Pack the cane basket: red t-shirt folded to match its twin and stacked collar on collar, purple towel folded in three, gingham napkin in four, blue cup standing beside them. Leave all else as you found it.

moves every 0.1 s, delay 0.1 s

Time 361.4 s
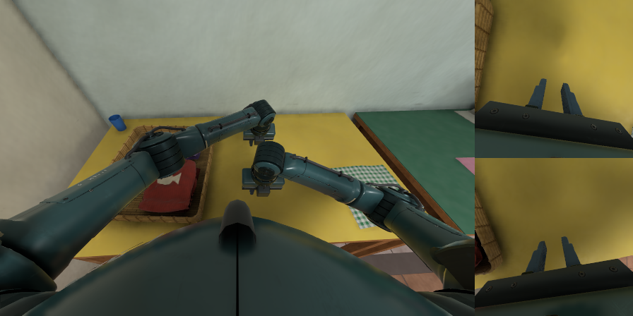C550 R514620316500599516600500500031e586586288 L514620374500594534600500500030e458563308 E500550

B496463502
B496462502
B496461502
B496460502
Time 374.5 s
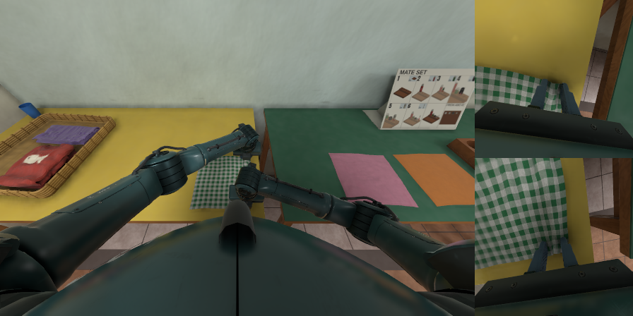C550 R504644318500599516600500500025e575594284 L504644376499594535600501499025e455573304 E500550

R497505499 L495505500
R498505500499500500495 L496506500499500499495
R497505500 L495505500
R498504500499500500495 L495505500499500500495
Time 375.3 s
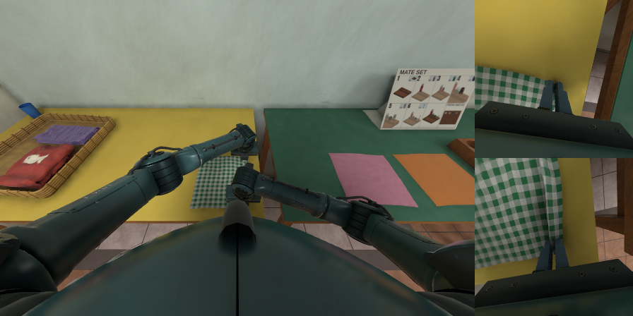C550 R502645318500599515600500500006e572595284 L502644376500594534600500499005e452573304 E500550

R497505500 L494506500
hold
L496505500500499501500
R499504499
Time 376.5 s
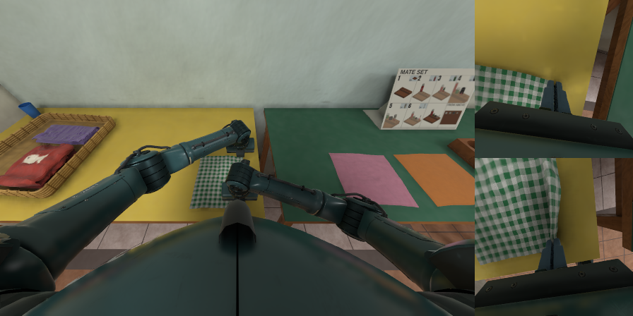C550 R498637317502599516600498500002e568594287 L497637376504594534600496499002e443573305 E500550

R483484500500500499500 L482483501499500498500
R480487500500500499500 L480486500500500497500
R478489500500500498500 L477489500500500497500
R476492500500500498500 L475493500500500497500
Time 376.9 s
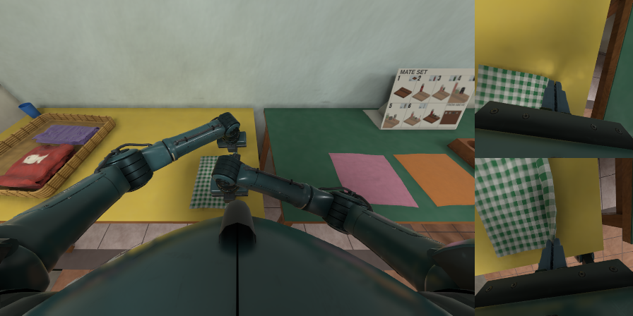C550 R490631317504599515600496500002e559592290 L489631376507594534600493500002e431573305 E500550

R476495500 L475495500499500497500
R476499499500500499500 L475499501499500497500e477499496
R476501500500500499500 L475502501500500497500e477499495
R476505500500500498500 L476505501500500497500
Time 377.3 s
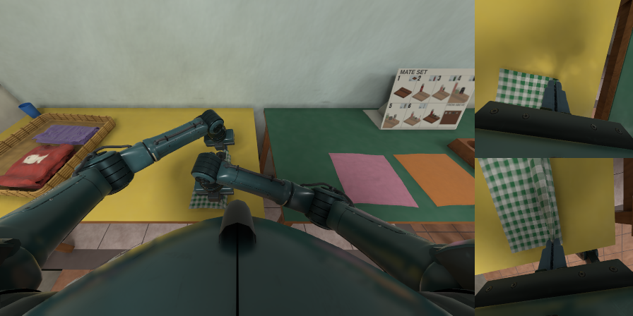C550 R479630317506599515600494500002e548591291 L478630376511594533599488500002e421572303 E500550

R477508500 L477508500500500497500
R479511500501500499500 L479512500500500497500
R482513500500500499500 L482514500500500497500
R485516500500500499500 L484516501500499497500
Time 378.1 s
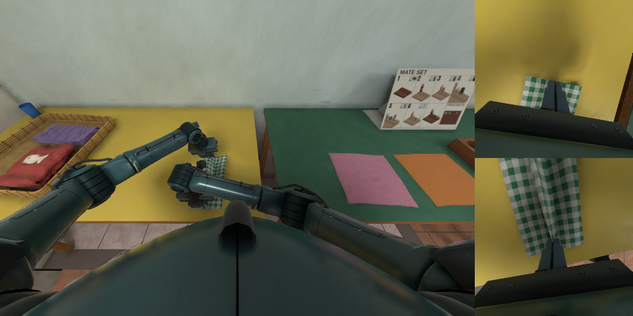C550 R466642318510598516599490500002e533589289 L464643376519592533598480500002e413578297 E500550

L500505500
L500502500
hold
hold
R499498500500500500511 L499499500500500500511
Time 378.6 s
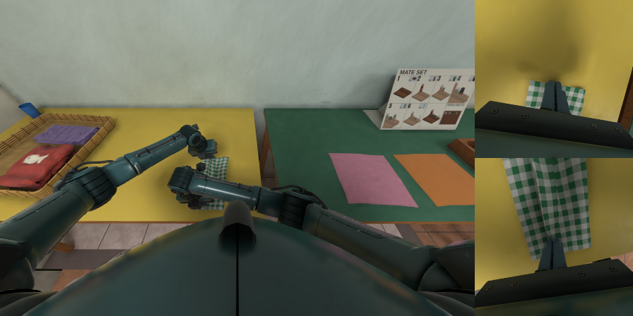C550 R466644317510598515599490500002e533589289 L464643376519592534598480500002e413578297 E500550

R498496500500500500521 L498497500500500500521
R497495500 L498495500
R498495500500500500521 L498495500500500500516
R498495501 L498496500
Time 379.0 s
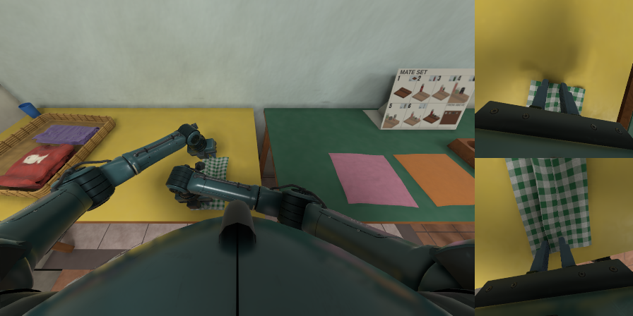C550 R465642317510598515599490500030e532589289 L464642376519592533598480500031e412577296 E500550

R498495501500500500507 L498495500500500500505
R500491500 L498490500
R501486499500500500504 L499486499500500500504
R502484500 L501484498
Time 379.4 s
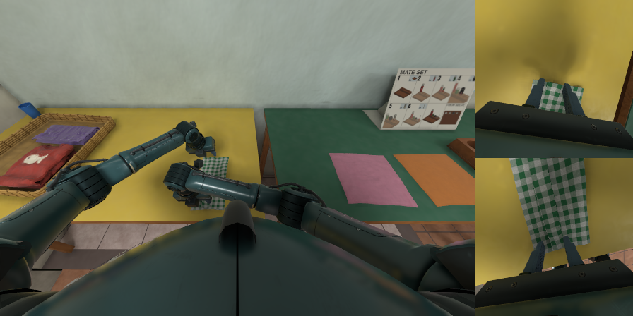C550 R465638317510598515599490500041e532588290 L463638376519592534598479500040e410576296 E500550

R502483500500500500503 L501483498500500500504
R502483500 L501483499
R502485500 L501485499
R501491500 L501491499
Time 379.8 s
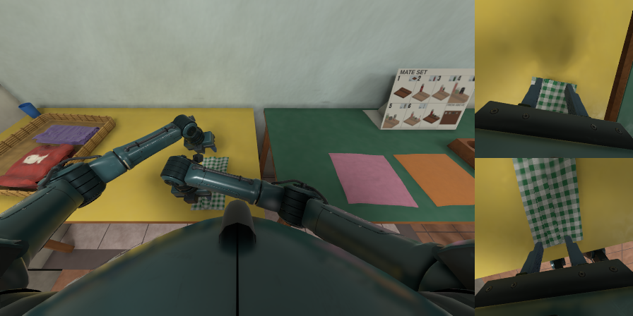C550 R466632317510598516599490500044e533587291 L463632375519592534598479500044e409575297 E500550

R501497500
hold
R500500500
R500501500500500500489 L501500500500500501489
R504503500500500502500 L505502499500500503500
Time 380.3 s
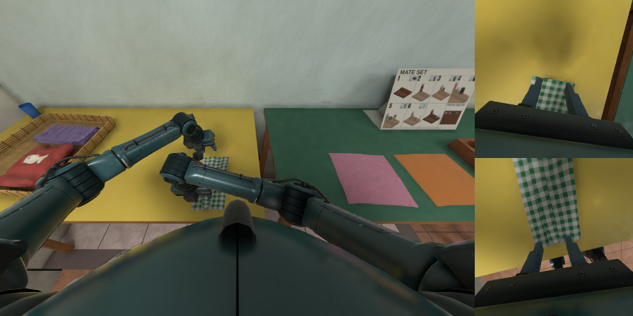C550 R466630317510598515599490500043e533587292 L464630375519592534598480500044e408574297 E500550

R509505500500500504483 L509505498500500506482
R512506501500500505500 L512507497500500508500
R512506501500500504487 L512507497500500509486e515497509
R511507501500500504500 L512506498500500509500
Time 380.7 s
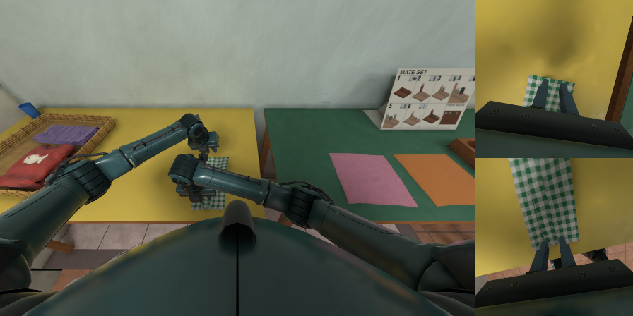C550 R470632317505599516600495500018e540590291 L468632374511594533599488500018e414574300 E500550

R511507501500500505487 L512506498501500509486
R512506501500500505500 L512506497501500508500
R511507501500500505500 L512507497500500507500
R507509500 L507509499500500505500
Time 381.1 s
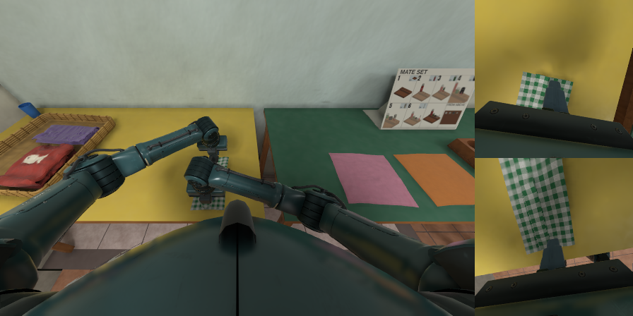C550 R475635318498599516600502500000e548593289 L473635373499594534600501500000e421573303 E500550

R503511500e505501499 L503511500
R500512500 L500512499
R500512500 L500511499
R500512500 L500511500
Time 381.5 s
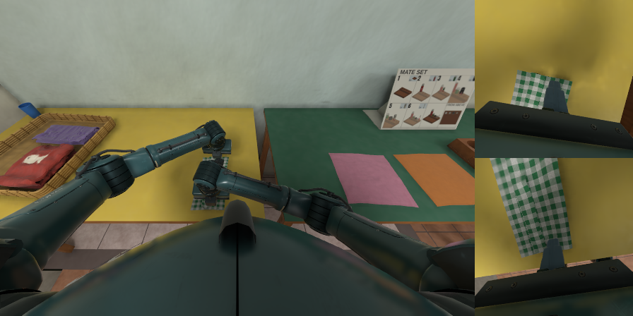C550 R476640318496599516600504500000e550594288 L474639373496594534600504500000e424575302 E500550

R500511500 L500510501
R499507500 L500507500
hold
R500500500
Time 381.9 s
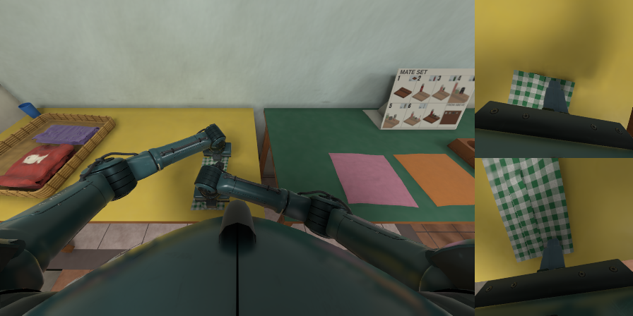C550 R476643318496599516600504500000e550594287 L474643373496594534600504500000e425576302 E500550

hold
hold
R500501500 L500501500
hold
R500502500 L500502500
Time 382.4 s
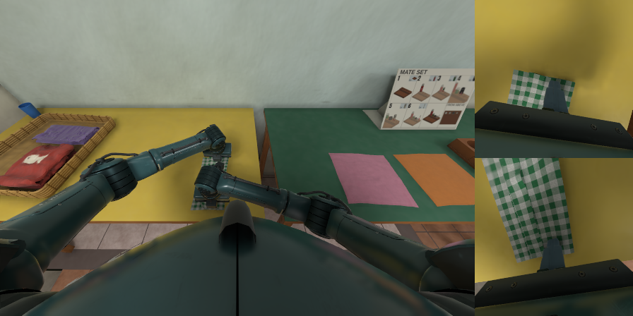C550 R476644318496599516600504500000e550594287 L474643373496594534600504500000e425576302 E500550

R500502500
R500503500 L500502500
R499503500500500500510 L500502500500500500510
R498503500 L498502500
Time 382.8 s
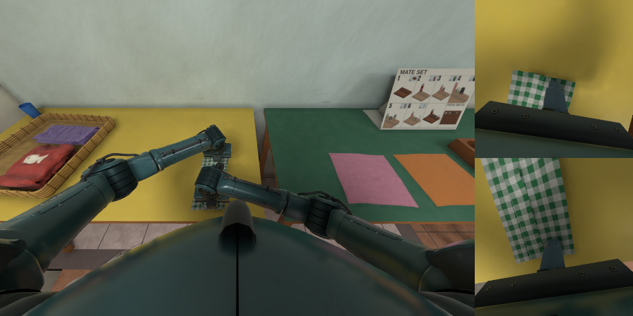C550 R476644318496599516600504500003e549595287 L474644373496594534600504500000e425577302 E500550

R496503500500500500517 L496502500500500500518
R496503500 L495502500
R496503500500501500511 L495502500500500500510
R495502500 L494502500
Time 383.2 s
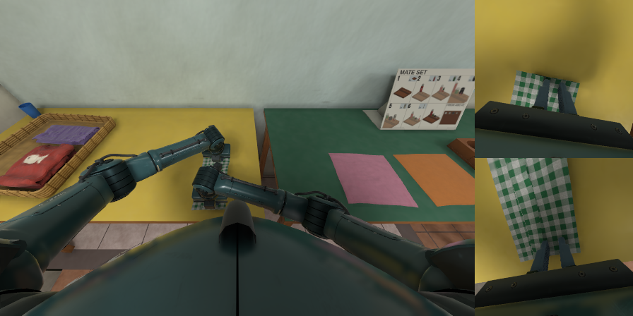C550 R474644318496599516600504500024e548594287 L472644373496594535600504500022e424577301 E500550

R495502500499500500511 L494502500499500500509
R494502500 L493502500
R494502501500500500511 L494502500500500500509
R494502500 L494502500
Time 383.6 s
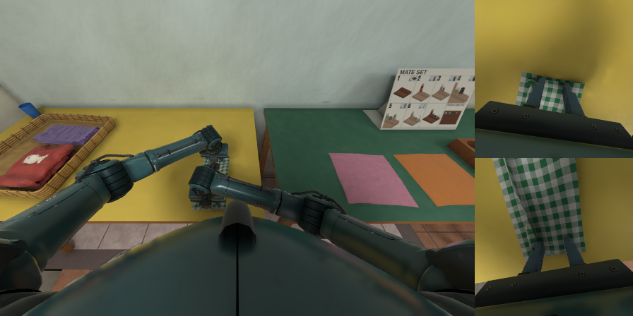C550 R471644318496599516600504500048e545594288 L470644373496594534600504500044e422577301 E500550

R495502500500500500511 L494502500500500500510
R494502500 L493502500
R495502501500500500511 L494502500499500501510
R494502501 L494502500
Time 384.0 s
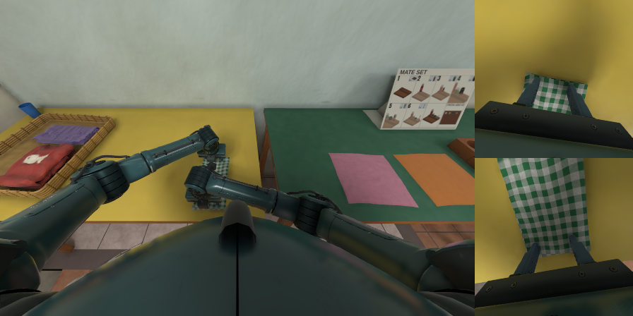C550 R469644318496599516600504500063e543594288 L468644373497594535600504500058e420577300 E500550

R495502501500500500511 L494502500500500500509
R494502500 L493502500
R495502500500500501511 L494502500499499500509
R494502500 L494502500499499501500
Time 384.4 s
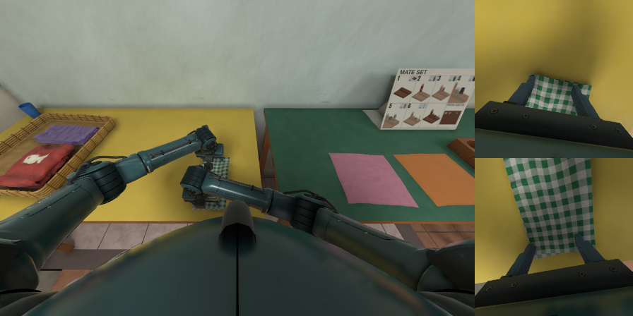C550 R466644318496599516600504500087e540593288 L465644373497594534600504500079e418577300 E500550

R495503500 L495502500
R496502500 L495502500
hold
hold
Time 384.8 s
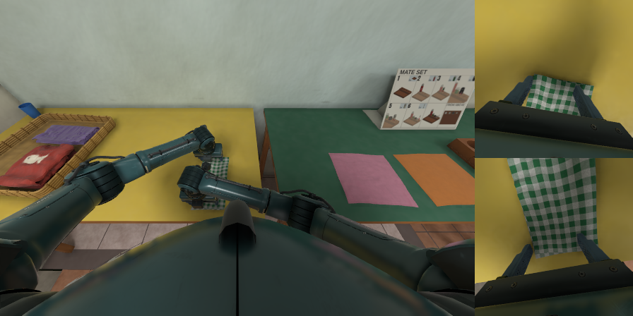C550 R465644318497599516600504500088e539593287 L464644373497594534600504500080e418576300 E500550

hold
R501490500500500500485 L496490500500500501490
R504479501500499500480 L493479500500501501490
R511479502501493501500 L489476499500508500484
R519485502502486502487 L486482496500515500490
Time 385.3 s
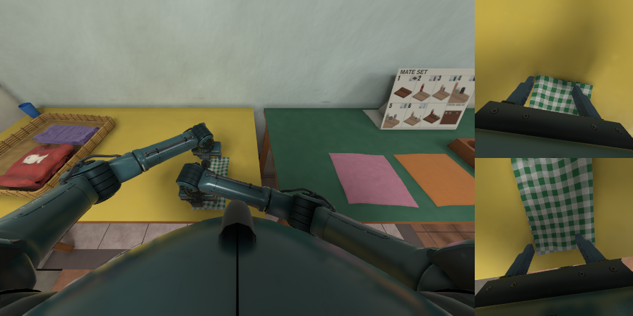C550 R466638318496599516600504502072e541592289 L462638373497594534600504498070e413574299 E500550

R523489502502482502500 L483486496500518500500
R524489502502482502496 L483486496500518499500
R524489502502482502500 L482486496500518499500
R523489503503482502495 L482486495500518500495
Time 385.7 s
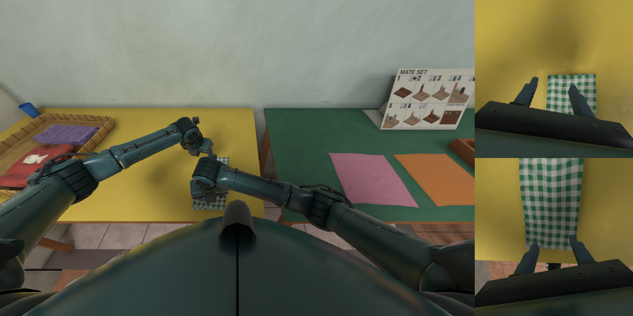C550 R475634319490598517597506524060e552592291 L456632371505594534597503475060e405571296 E500550

R523490503503482501500 L482486495500519500500
R522491503502482501500 L484487495500519499500
R516494506502483501500e524489506 L489493492500517499500
R509498510502484501500 L495499489500516500500
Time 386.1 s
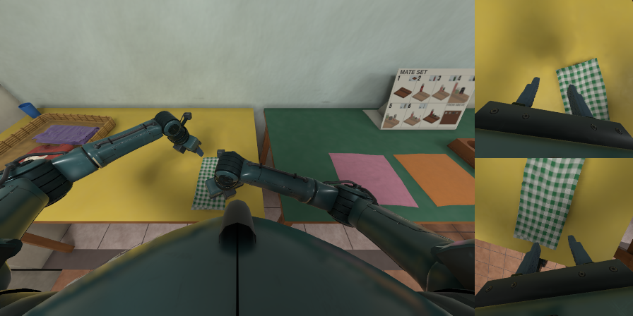C550 R485629320482597517585507552055e568588293 L448626368516594530585502447055e394567292 E500550

R505500512502484501500 L498502487500516500500
R505500513502484502497 L498502487500516499496
R505500513502485502500 L498501487500515499500e491495494
R505500512502485502497 L498501488500515500496
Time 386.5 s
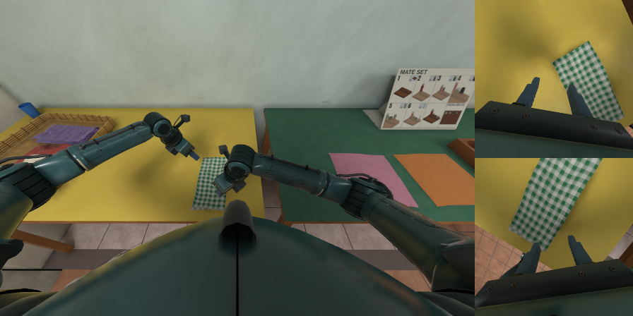C550 R488629325476596515570507571052e573584295 L447626363524594526570501429051e390565289 E500550

R505500512502484501500 L498501488500516500500
R505500512502484501500 L498502487500516500500
R505500512502485501500 L498501487500516499500
R505499512502485502500 L498501487500516499500
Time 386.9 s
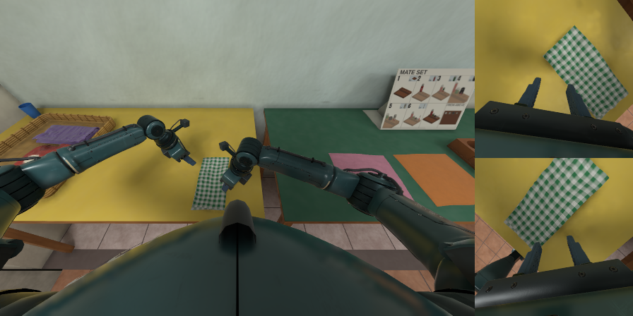C550 R490629330471595512554506584050e575582296 L446627358529594520554502416051e388565287 E500550

R505499512502484502500 L497501487500516499497
R503500512502484501497 L499501487500515500500
R494502513502485501500 L506504487500515500500
R485505513502486501500 L513507487500514500500
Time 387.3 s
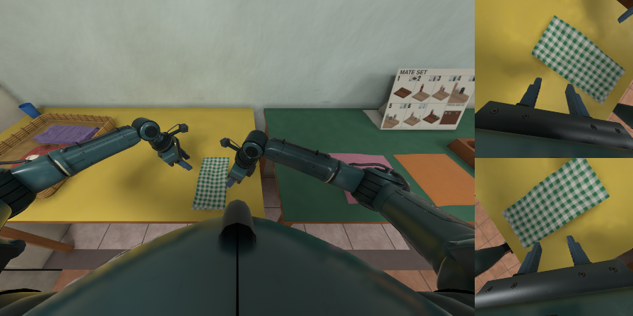C550 R491629336467594507531504595047e576579298 L446627352534593512530501405048e386565285 E500550

R480505513502486502500 L517508487500514499500
R480505513502486502500 L518507487500514499500
R480505513502487501500 L517507487500514500497
R481505512502488501500 L516507488500513500497
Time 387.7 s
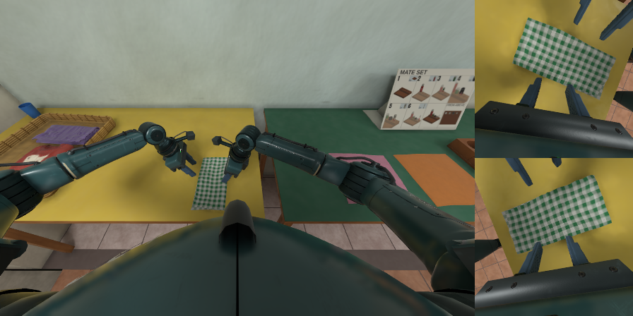C550 R484631341464593502513503599047e569578301 L452630347537593505512501401048e388566286 E500550

R488503507502492501500 L510504493500508500500
R496501502
L500500500
L500500500
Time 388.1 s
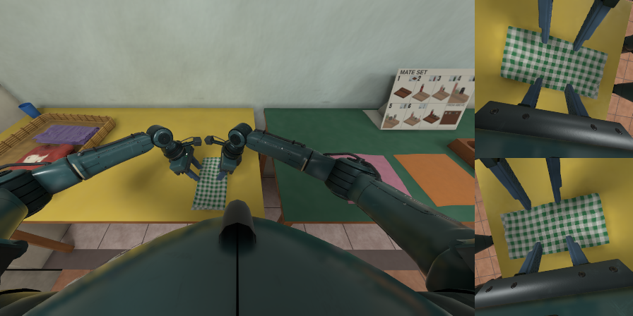C550 R479632344462593500501500600047e562577303 L457632344537593501500501400045e390568287 E500550

hold
hold
R501510499 L502510501
R501520498 L504520501499500499500
R501526497 L505526500
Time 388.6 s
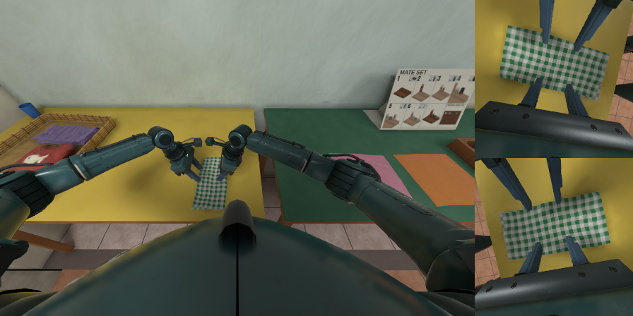C550 R479636343462593500501500600047e562579302 L458636344537593500500500400045e391570287 E500550

R500523497 L504523501
R500515497 L502515500
hold
L500500500
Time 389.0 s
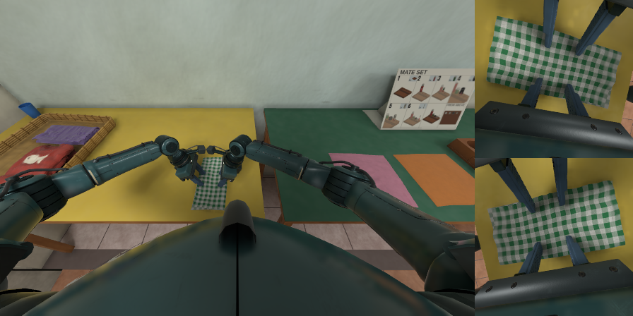C550 R479643342462593500501500600047e561581300 L458643344538593500500500400045e394573287 E500550

R501500500500500500497
R501500500500500500509
R500502500 L500501500
R499504500 L500503500
R500505500 L500505500
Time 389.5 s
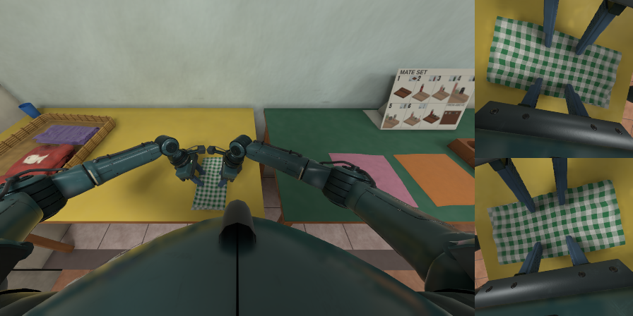C550 R479643342462593500501500600047e561581300 L458643344538593500500500400045e394573287 E500550

R500505500 L500504500
R500504500 L501504500
R500505500 L500505500
R500506500
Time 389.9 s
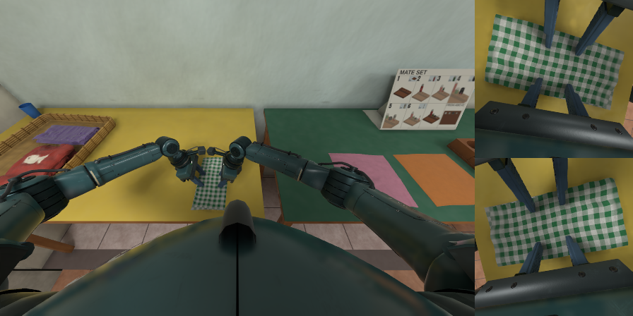C550 R479644343462593500501500600046e560582300 L458644345538593500500500400045e394573288 E500550

hold
hold
R500505500500500499495 L500505500500500500496
hold
R501505501500500500497
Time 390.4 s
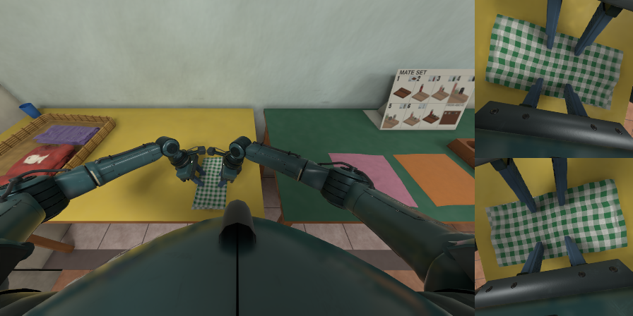C550 R479644343463593500501500600042e560582300 L459644345538592500500500400041e394573288 E500550

hold
R501505500500500500497 L500504499500500500495
hold
R501505500500500499497 L499505500500500501497
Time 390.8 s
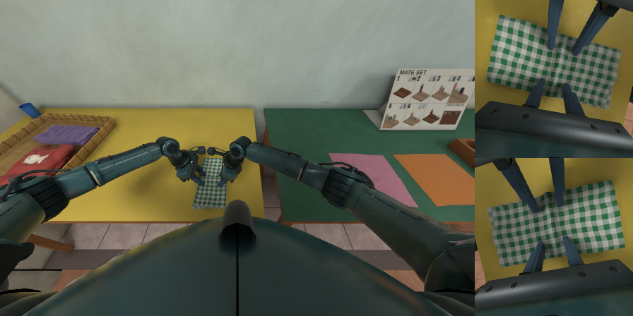C550 R479644343462592500501500600037e560582300 L459644345538592500500500400037e394573288 E500550

hold
R501505501500500499497 L499504500500500500497
hold
R501505500500500500497 L499505500500500500497
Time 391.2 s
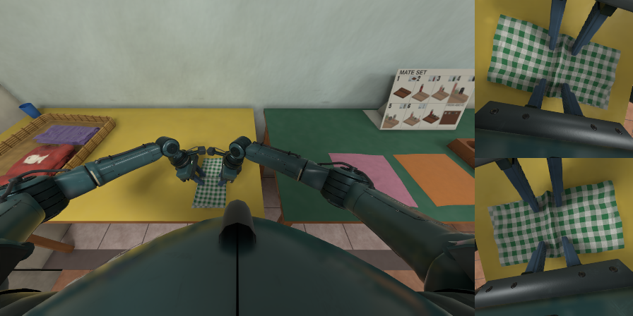C550 R479644343462593500500500600032e560582300 L459644345538592500500500400032e394573288 E500550

hold
R501506501500500499496 L499505500500500501497
hold
R501505501 L499505500500500501497
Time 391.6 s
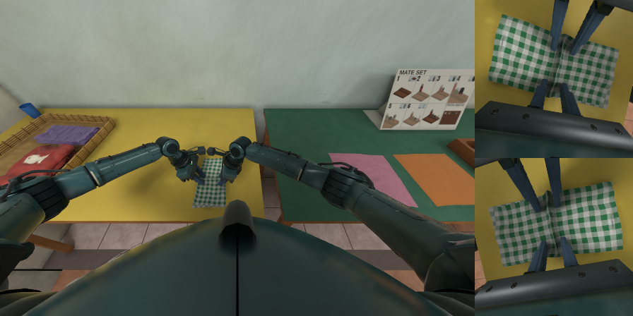C550 R479644343462593500500500600026e560582300 L459644345538593500500500400027e394573288 E500550

hold
R501505501500500500495 L499505500500500500497
hold
R501506500500500499497 L499504500500500500497
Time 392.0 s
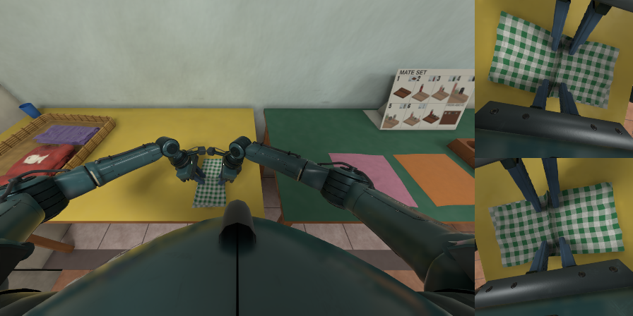C550 R479644343462592500500500600022e560582300 L459644345538592500500500400022e394573288 E500550

hold
R501505500500500499496 L499505500499500501496
hold
hold
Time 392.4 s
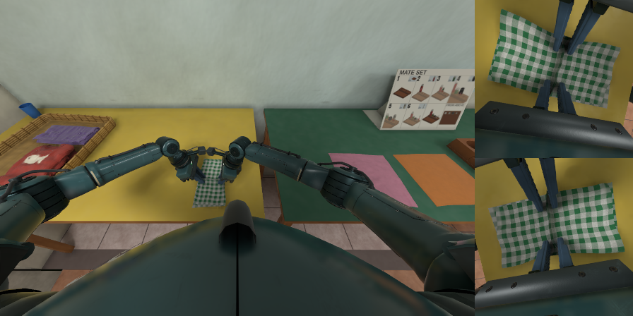C550 R479644343462593500500500600016e560582300 L459644345538593500500500400016e394573288 E500550

L499505500500500500500
R501506501500500500495 L499505500500500500495
hold
R502505501500500499497
hold
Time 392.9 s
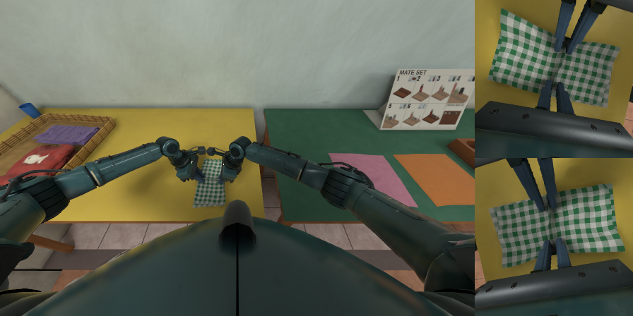C550 R479644343462592500500500600009e560582300 L459644345538592500500500400011e394573288 E500550

R501506501500500499497 L499505500500500501497
L499505500500500501497
R501505499499500500505 L499505500500500500497
R500501501500500500500 L500501501
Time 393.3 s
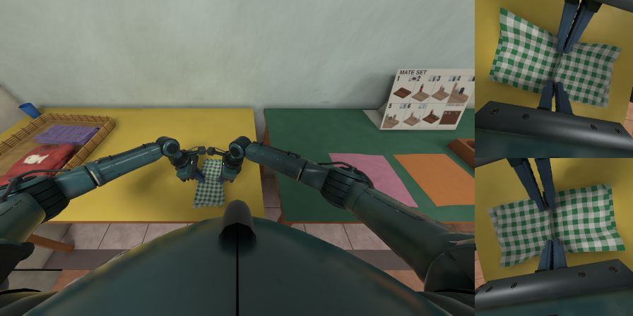C550 R479644343462593501500499600003e560582300 L459644345538593500500501400004e394573288 E500550

L500501500499500500505
L500501500
R500501500
hold
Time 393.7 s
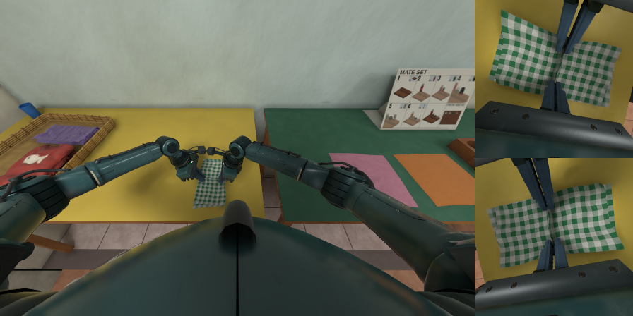C550 R479644343462593501500499600006e560582300 L459644345538592500500500400002e394573287 E500550

R500501500500500500497 L500501500500500500504
R500502500 L500502500
R500503500500500500505
L500503500
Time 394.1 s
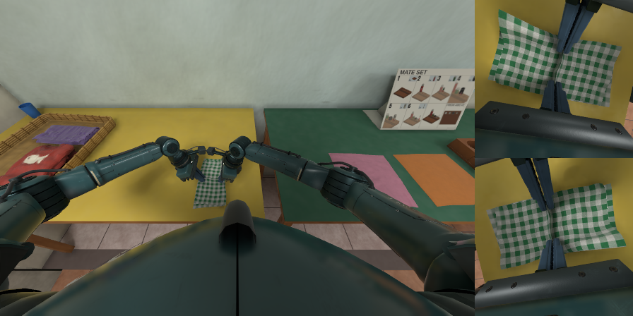C550 R479644343462593501500499600002e560582300 L459644345538592500500500400003e394573287 E500550

hold
R500504500
R500504500500500500506 L500503500500500500507
hold
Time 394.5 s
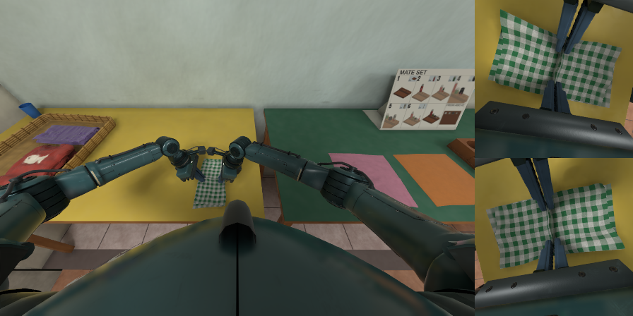C550 R479644343462593501500499600006e560582300 L459644345538592500500500400003e394574288 E500550

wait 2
R500503499
hold
R500504500499500499506 L499503499500500501507
hold
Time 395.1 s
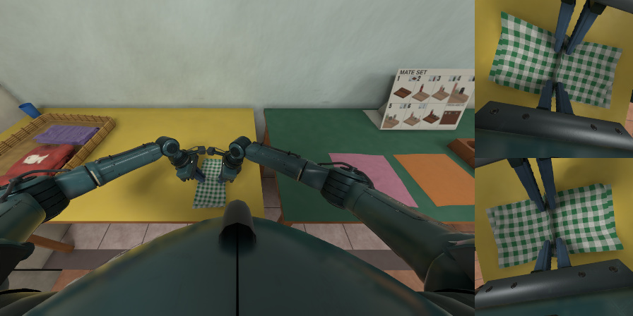C550 R479644343462593501500499600011e560582300 L459644345538592500500501400013e394573288 E500550

hold
hold
R501503499500500500507 L500503500499500500506
hold
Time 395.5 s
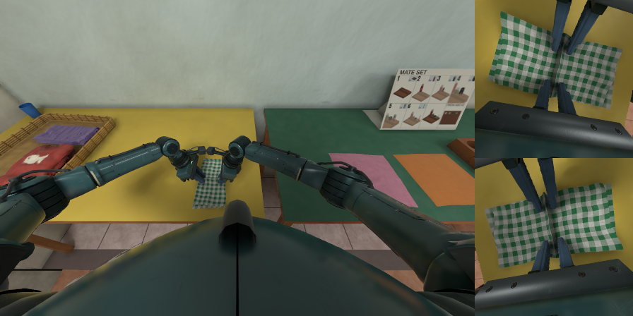C550 R479644343462593501500499600024e560581300 L459644345538593500500501400022e394573288 E500550

R500504499499500500506 L500503499500500500507
hold
R500504499500500500507 L499502499500500500507
R500503499
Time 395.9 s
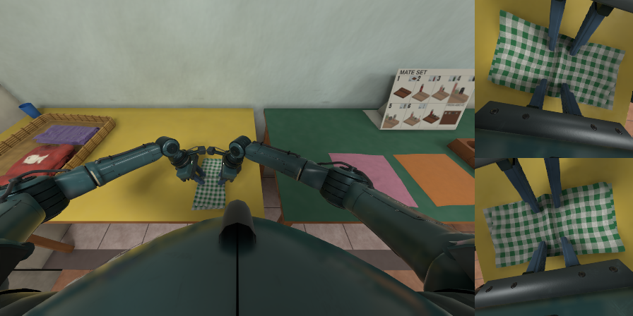C550 R479644344462592501500499600033e560582300 L459644345538592501500501400032e394573287 E500550

R501503498500500499506 L500503499499500500506
hold
R500504499499500500506 L500503499500500501507
hold
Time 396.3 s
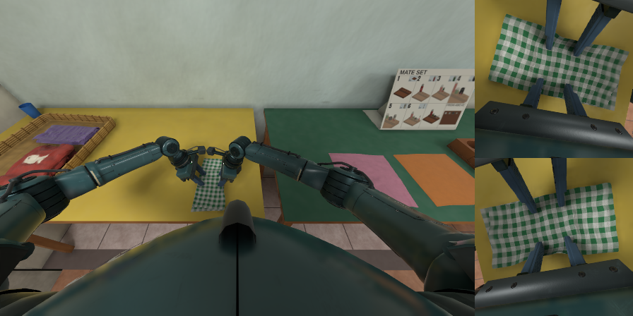C550 R479644343462592501500499600047e560582300 L459644345538593500500501400048e394573287 E500550

hold
R500504499500500499500
hold
hold
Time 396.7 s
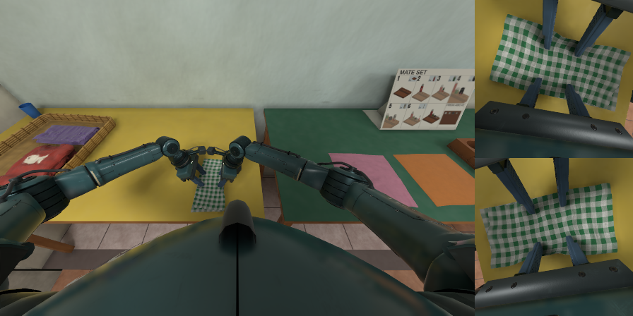C550 R479644343462593500500500600047e560582300 L459644345538593501500501400048e394573287 E500550

R500503499
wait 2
L497495499
L494486499
L492479501
L493480501
